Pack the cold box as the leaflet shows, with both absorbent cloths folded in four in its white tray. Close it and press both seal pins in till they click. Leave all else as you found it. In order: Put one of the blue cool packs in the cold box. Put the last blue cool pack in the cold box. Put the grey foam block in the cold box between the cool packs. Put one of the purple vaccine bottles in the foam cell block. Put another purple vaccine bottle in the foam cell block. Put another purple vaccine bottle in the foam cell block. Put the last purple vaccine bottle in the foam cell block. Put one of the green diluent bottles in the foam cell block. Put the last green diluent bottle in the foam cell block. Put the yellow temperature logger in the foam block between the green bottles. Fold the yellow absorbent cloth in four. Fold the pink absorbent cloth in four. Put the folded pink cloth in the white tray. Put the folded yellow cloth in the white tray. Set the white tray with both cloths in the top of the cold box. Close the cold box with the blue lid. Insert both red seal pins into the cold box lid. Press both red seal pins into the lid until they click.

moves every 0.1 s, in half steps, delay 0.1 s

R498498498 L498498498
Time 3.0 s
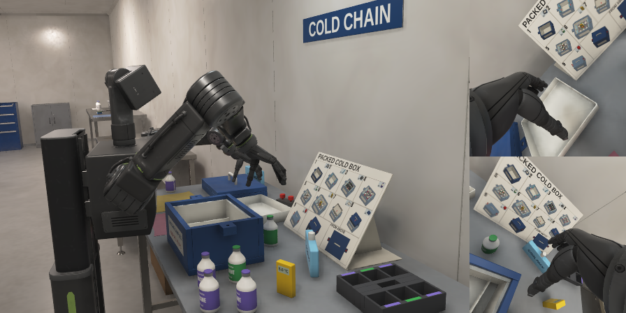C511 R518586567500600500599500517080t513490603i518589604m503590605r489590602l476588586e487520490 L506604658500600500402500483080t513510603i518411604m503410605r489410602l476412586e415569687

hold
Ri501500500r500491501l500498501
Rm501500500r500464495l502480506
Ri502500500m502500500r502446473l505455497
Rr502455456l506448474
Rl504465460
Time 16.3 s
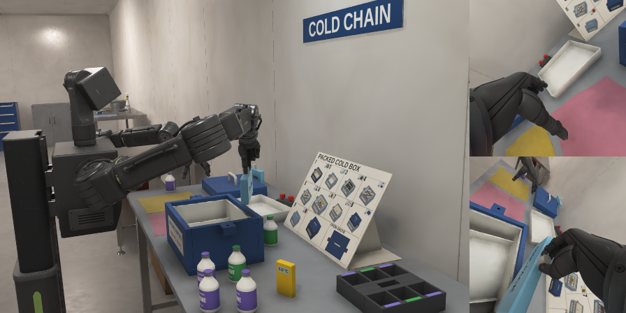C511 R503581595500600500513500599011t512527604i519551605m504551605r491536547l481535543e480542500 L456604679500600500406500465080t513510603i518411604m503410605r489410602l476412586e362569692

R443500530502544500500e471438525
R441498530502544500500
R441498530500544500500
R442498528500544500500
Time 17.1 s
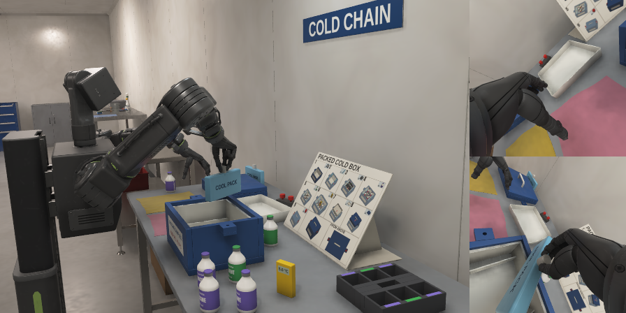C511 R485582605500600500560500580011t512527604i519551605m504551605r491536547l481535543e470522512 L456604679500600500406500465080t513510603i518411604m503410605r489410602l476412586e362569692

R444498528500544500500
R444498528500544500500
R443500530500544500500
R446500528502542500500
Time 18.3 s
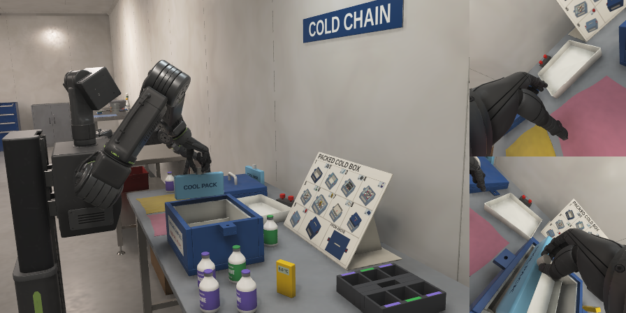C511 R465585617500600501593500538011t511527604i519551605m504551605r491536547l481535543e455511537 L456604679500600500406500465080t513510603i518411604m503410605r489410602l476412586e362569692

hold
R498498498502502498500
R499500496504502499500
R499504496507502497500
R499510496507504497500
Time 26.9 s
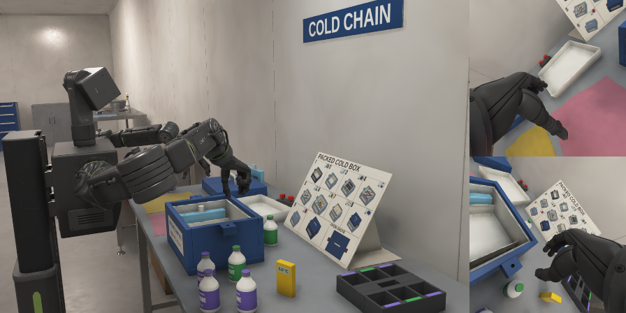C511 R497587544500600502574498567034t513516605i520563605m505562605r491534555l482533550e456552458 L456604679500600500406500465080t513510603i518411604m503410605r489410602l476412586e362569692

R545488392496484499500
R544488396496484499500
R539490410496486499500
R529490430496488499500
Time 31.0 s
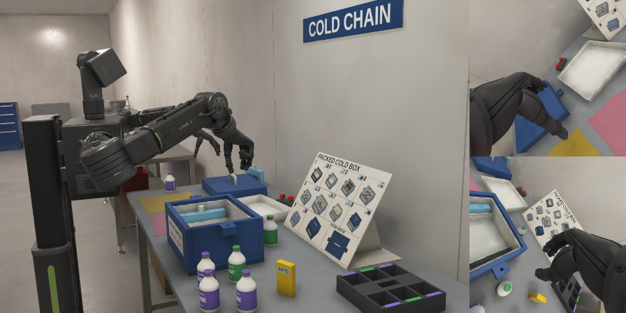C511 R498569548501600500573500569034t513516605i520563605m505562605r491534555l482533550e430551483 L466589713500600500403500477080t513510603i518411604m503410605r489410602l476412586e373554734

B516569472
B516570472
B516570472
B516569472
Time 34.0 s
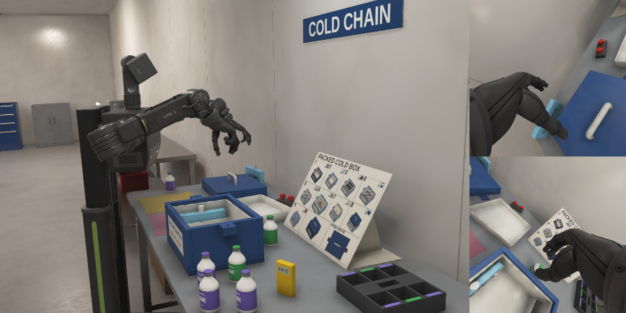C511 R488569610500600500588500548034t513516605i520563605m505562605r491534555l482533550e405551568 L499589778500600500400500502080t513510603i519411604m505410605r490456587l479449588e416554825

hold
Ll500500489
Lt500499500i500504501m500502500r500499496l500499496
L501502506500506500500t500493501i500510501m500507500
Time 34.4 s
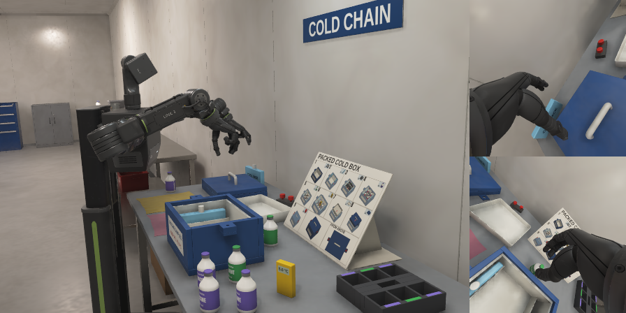C511 R488569610500600500588500548034t513516605i520563605m505562605r491534555l482533550e405551568 L499589778500600500400500502080t513511603i520411604m505410605r491467559l482468552e416554825

L506508513500512500500t500489501i500514501m500512500
L512516523500522500500t500485501i500512500m500512500r500500499
L516522532500532500500t500487500i500511500m500512500
L521526539500538500500t500488500i500505500m500512500
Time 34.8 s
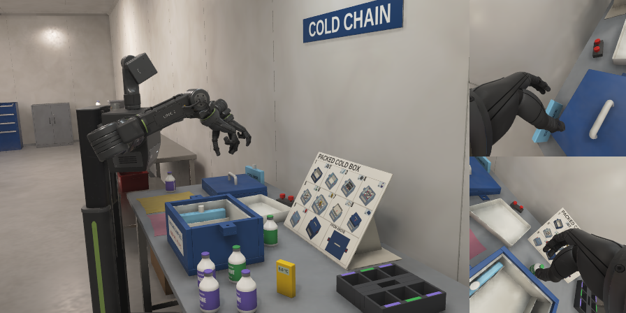C511 R488569610501600500588500548034t513516605i520563605m505562605r491534555l482533550e405551568 L501591780499600500401499510061t513498605i520426605m505423605r491466556l482467550e416555825

L522528543500540498500t500494500i500505500m500505500
L522530543500542498500t500495500i500504500m500505500
L522530543500542498500t500492499m500503499r500500499
L524530543500542498500t499500500i500501500m500501500
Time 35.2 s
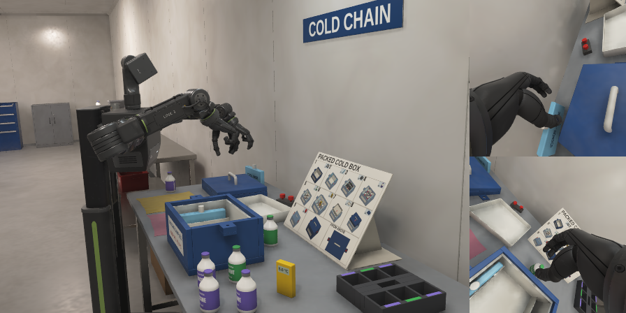C511 R488569610501600500588500548034t513516605i520563605m505562605r491534555l482533550e405551568 L505596787499600500406499534044t513489604i520432605m505431605r491466556l482467550e415556825

L524530543500542500500t500493499i500504499m500504499
L524528543500542500500t500503501i501500500m500500501
L524528543500542498500t500502500
L524528543500542498500i500498500
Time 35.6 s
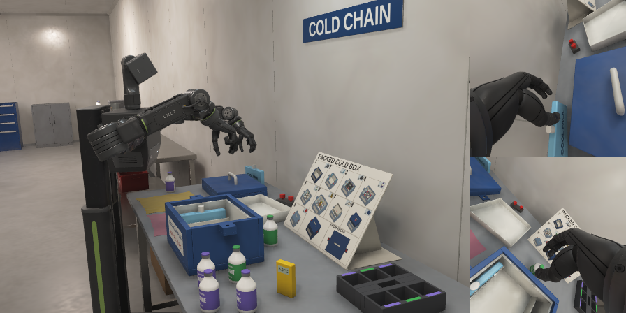C511 R488569610501600500588500548034t513516605i520563605m505562605r491534555l482533550e405551568 L509601794499600500417499555039t513485604i520435605m505434605r491466555l482467550e418556824

L522528543500542498500
L522528543500542498500
L522528543500544498500
L525530541500544498500
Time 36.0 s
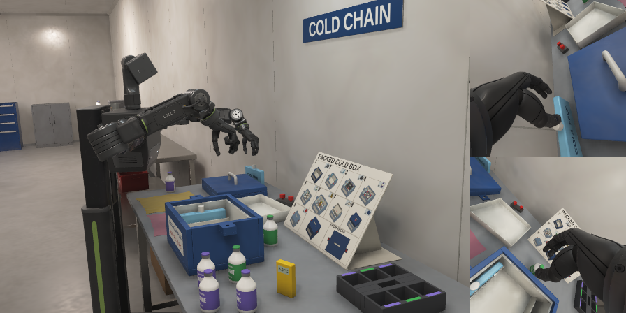C511 R488569610501600500588500548034t513516605i520563605m505562605r491534555l482533550e405551568 L513606801500600500433500574042t512488604i520433605m505433606r491466555l482467550e425557823

L525528541500542498500
L520524534500536498500e564506471
L515520527502528500500
L507510518502518500500
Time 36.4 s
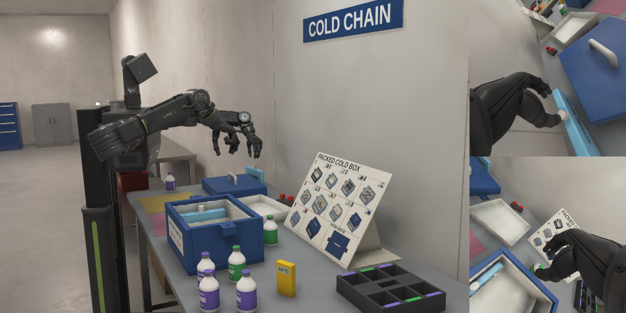C511 R488569610501600500588500548034t513516605i520563605m505562605r491534555l482533550e405551568 L517611808500600499452501588042t512488604i520433605m505433606r491466555l482467550e435559818

L502504509
hold
hold
hold
hold
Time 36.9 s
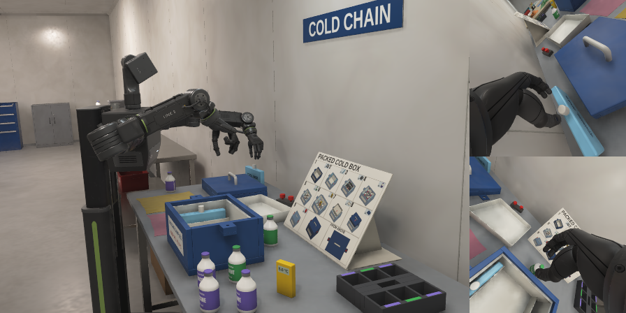C511 R488569610501600500588500548034t513516605i520563605m505562605r491534555l482533550e405551568 L518612810500600500457500590042t512488604i520433605m505433606r491466555l482467550e439559816

hold
hold
L496498499
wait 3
L496504499
L496510499
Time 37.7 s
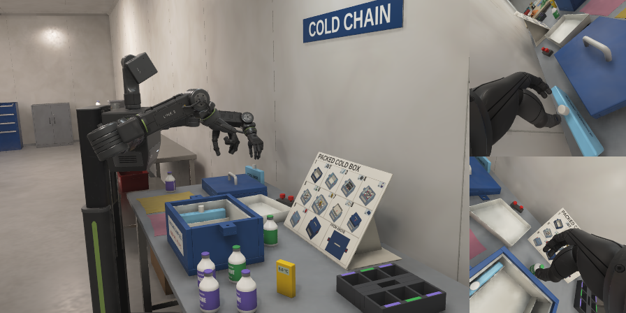C511 R488569610500600500588500548034t513516605i520563605m505562605r491534555l482533550e405551568 L518612809500600500457500590042t512488604i520433605m505433606r491466555l482467550e439559816

L496520499
L496526499
L496532499
L496532499500500498500
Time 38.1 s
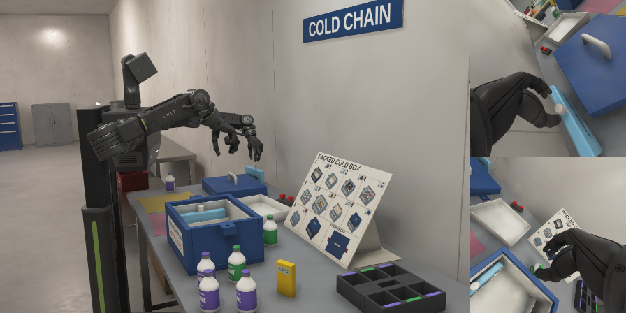C511 R488569610500600500588500548034t513516605i520563605m505562605r491534555l482533550e405551568 L518615809500600500457500590042t512488604i520433605m505433606r491466555l482467550e439560816

L496534501
L498532502
L498528500
L498522500
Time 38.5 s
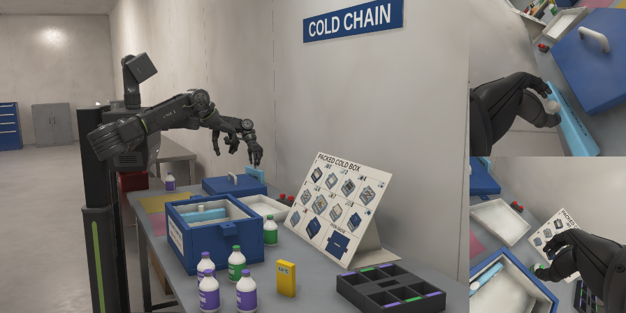C511 R488569610501600500588500548034t513516605i520563605m505562605r491534555l482533550e405551568 L518621810500600500457500590042t512488604i520433605m505433606r491466555l482467550e439562816

hold
hold
L498500500
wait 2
Lt500494500i500505500m500506499
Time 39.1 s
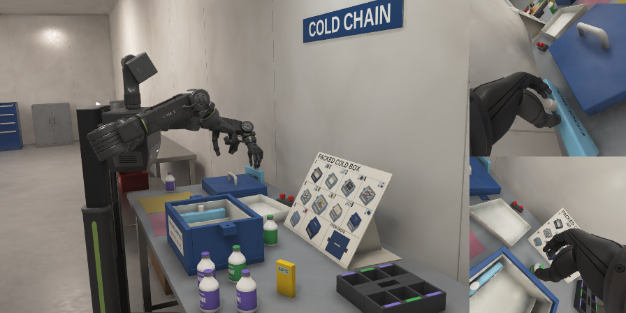C511 R488569610501600500588500548034t513516605i520563605m505562605r491534555l482533550e405551568 L518624810500600500457500590042t512488604i520433605m505433606r491466555l482467550e440564815

hold
hold
Lt500496500i500504500m500505500
Lt500496500i500504500
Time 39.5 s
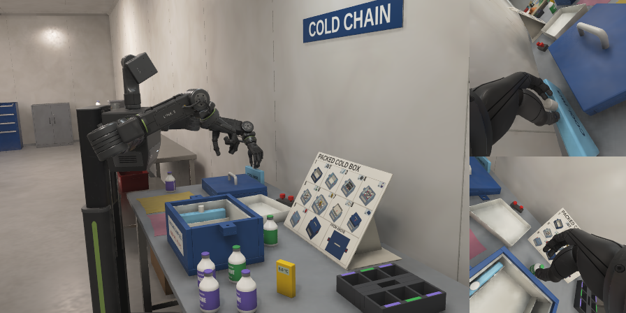C511 R488569610500600500588500548034t513516605i520563605m505562605r491534555l482533550e405551568 L518624810500600500457500590032t512483604i520438605m505439605r491466555l482467550e440564815

Li500504500m500504500
Lt500496500i500504500m500505500
Lt500496500i500504500
Lt500496500i500504500m500504500
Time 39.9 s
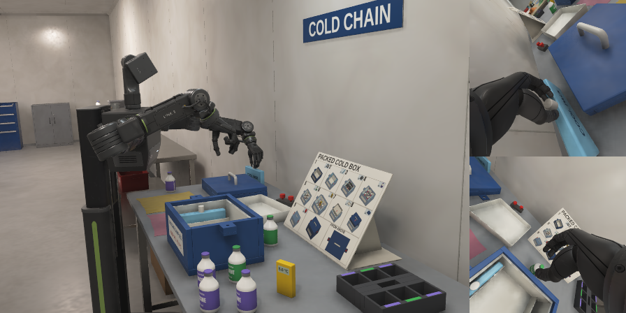C511 R488569610500600500588500548034t513516605i520563605m505562605r491534555l482533550e405551568 L518624810500600500457500590023t513479604i520443605m505444605r491466555l482467550e440564815

Lt500496500i500504500m500505500
Lt500496500i500504500
Lt500501500i500504500m500499500
Li500504500m500499500
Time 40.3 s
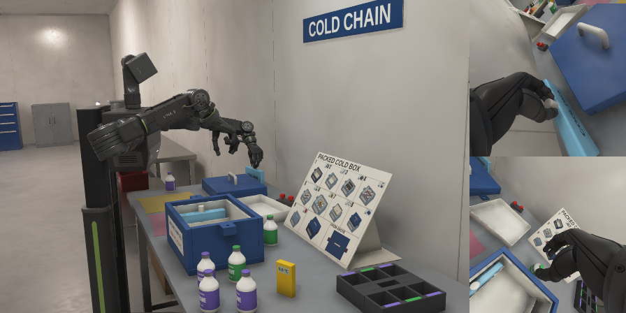C511 R488569610500600500588500548034t513516605i520563605m505562605r491534555l482533550e405551568 L518624810500600500457500590016t513476605i520448605m505447606r491466555l482467550e440564815

Li500504500
Lt500493499i500502499m500504499
Lt501484496i499506498m500508497r500500498l501500498
Lt502481494i499507497m500509496
Lt502480493i498509497m499510496r500500497
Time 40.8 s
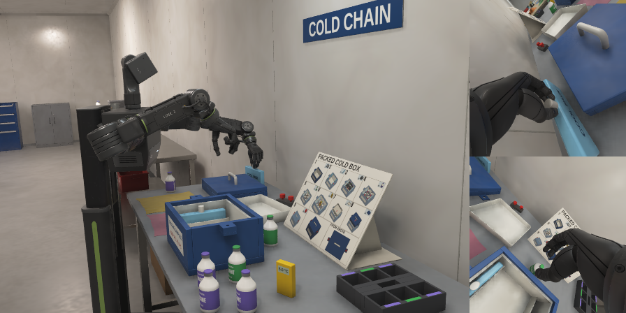C511 R488569610500600500588500548034t513516605i520563605m505562605r491534555l482533550e405551568 L518624810500600500457500590014t513475604i520450605m505448605r491466555l482467550e440564815

Lt502477491i498511496m499511495l501500498
Lt502476490i498511495m499512494r500500498
Lt503475490i498512495m500513494r500500498l501500498
Lr500500498l500500498
Lr500500498
hold
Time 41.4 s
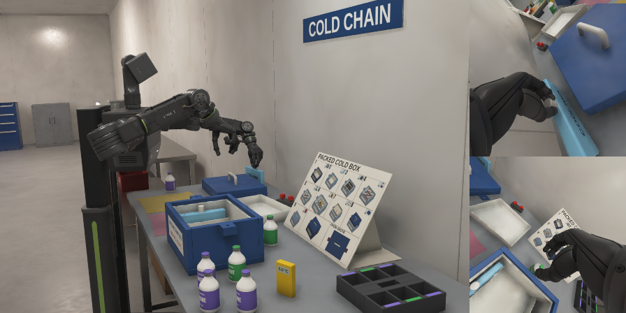C511 R488569610500600500588500548034t513516605i520563605m505562605r491534555l482533550e405551568 L518624810500600500457500590011t513474604i521451605m506448605r492466551l483467546e440564815

Li497511496r500499498l500499498
L498494500
L498488500
L498480500
L498472498t503472487i498514494m499515493r500499499l500499499
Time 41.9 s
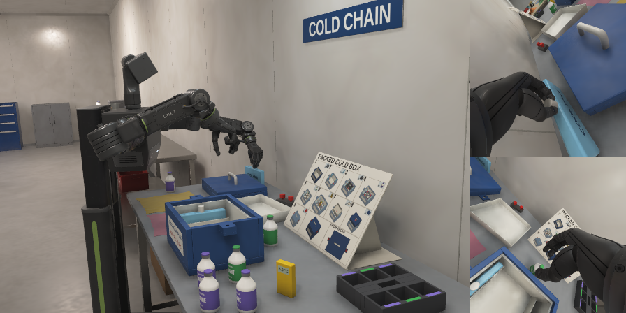C511 R488569610500600500588500548034t513516605i520563605m505562605r491534555l482533550e405551568 L518623810500600500457500590012t513473604i520450605m506448605r492466548l482466544e440564815

L496468497t503469485i497515493m498516492
L496464497t504466482i497517492m498518490
L494458499500496500500r500499499
L493450497500492500500t504467483m501518491
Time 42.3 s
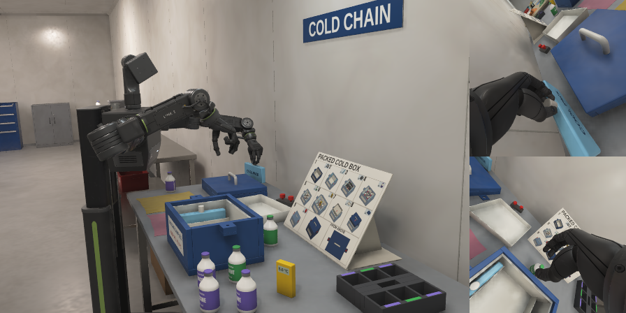C511 R488569610500600500588500548034t513516605i520563605m505562605r491534555l482533550e405551568 L518618810500600500457500590010t513472604i521452604m503448605r492465547l482465543e439562816

L489446496500488500500i495513494m500519490
L487442495500486500500
L486442489500484500500
L485444485500482500500m498522488
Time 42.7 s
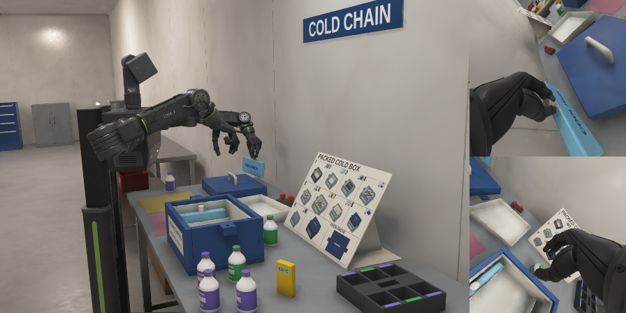C511 R488569610500600500588500548034t513516605i520563605m505562605r491534555l482533550e405551568 L516610809500600500450500587009t511471604i519454604m506446606r492464547l482465543e435559818

L481448472498478500500
L477452459498476500500
L475456450498474500500t510469483i499511495m498523487
L474458444500472500500
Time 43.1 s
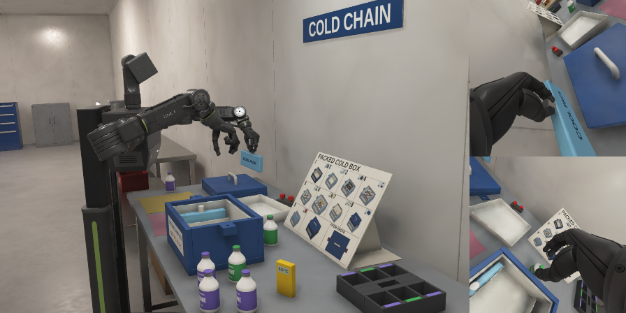C511 R488569610500600500588500548034t513516605i520563605m505562605r491534555l482533550e405551568 L513602804500600500440500580009t509471603i518454604m505446606r492464547l482465543e428557821

L474458444500472500500
L474458442500472500500
L474458444498472500500
L474458442498472500500
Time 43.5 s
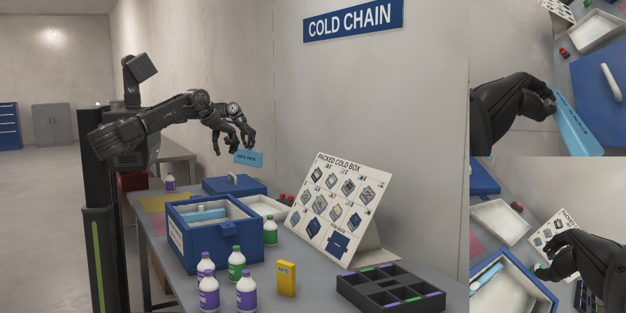C511 R488569610500600500588500548034t513516605i520563605m505562605r491534555l482533550e405551568 L509596795500600501428500569008t513471604i521454604m506446606r492464547l482465543e422556823

L475460440498472500500
L475464436498474500500
L479472429500476500500
L482478423500476502500
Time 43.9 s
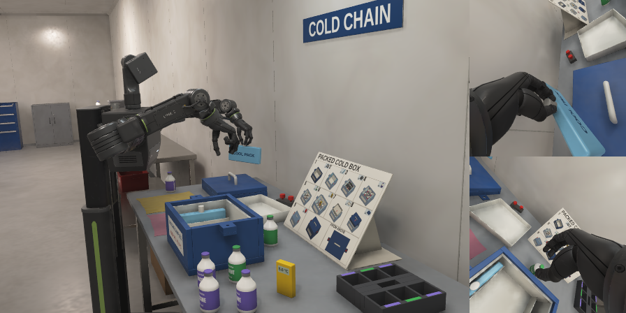C511 R488569610500600500588500548034t513516605i520563605m505562605r491534555l482533550e405551568 L506590785501600500418500557008t513471603i521454604m506446606r492464547l482465543e418555824

L483482417500476502500e518488493
L483484415498478500500e524484492
L483484415498478500500t505470484m498523486
L483486415498478500500
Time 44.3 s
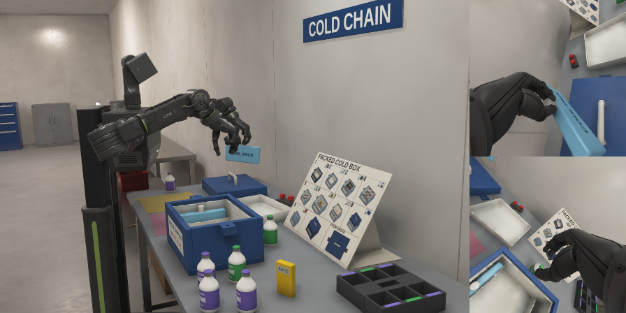C511 R488569610500600500588500548034t513516605i520563605m505562605r491534555l482533550e405551568 L503587772500600500411500545008t513471603i521454604m506446606r492464547l482465543e420553824

L483486415500478500500
L483486415500478500500
L483484417498478500500
L483484417498478500500
